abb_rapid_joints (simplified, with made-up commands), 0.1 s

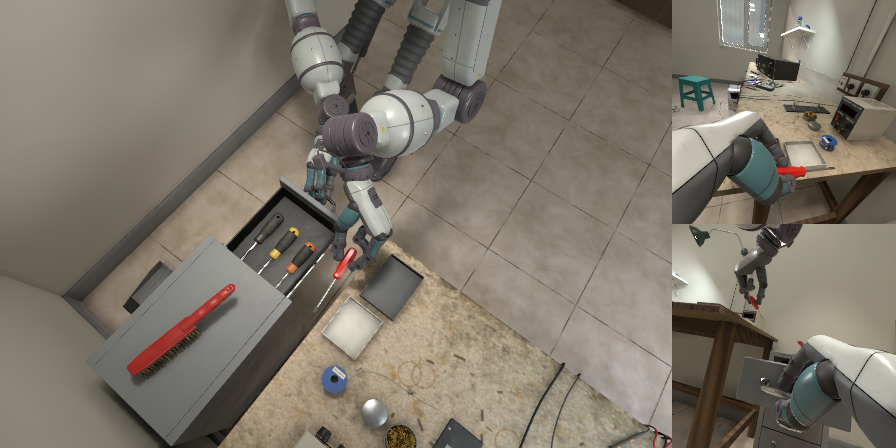R joints 24 15 -55 93 85 32 -53, 498 172 36, 57 52 -64, 75 0 67, 17, tips 21 39 152, 30 79 154, 5 72 152. L joints 31 13 -3 123 -31 -90 104, 669 376 285, 66 5 -75, 5 -100 -3, 5, tips 24 -39 153, 24 -75 154, 9 -56 78. Torso joints 408. Camera 903 507 1146, -30 -21 -93, -62 78 2
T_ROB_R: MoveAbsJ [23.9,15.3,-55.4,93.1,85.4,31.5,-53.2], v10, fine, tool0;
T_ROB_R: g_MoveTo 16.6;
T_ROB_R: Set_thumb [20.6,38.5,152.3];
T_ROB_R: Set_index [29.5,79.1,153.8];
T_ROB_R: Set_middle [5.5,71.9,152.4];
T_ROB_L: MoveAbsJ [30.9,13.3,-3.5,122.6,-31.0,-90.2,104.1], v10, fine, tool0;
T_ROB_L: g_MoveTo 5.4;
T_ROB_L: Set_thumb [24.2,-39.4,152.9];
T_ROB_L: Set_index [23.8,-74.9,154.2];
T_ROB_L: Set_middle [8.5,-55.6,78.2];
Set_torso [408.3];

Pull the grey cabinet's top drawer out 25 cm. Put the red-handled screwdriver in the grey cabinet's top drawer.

T_ROB_R: MoveAbsJ [22.4,16.6,-54.9,95.9,86.3,31.3,-54.8], v150, fine, tool0;
T_ROB_R: g_MoveTo 33.7;
T_ROB_R: Set_thumb [21.6,30.5,153.3];
T_ROB_R: Set_index [29.5,84.1,154.8];
T_ROB_R: Set_middle [5.5,84.9,154.4];
T_ROB_L: MoveAbsJ [28.1,12.3,-6.9,123.2,-30.8,-87.9,104.2], v400, fine, tool0;
T_ROB_L: g_MoveTo 0.0;
T_ROB_L: Set_thumb [25.2,-48.8,150.6];
T_ROB_L: Set_index [24.8,-66.0,151.3];
T_ROB_L: Set_middle [8.5,-55.6,78.4];
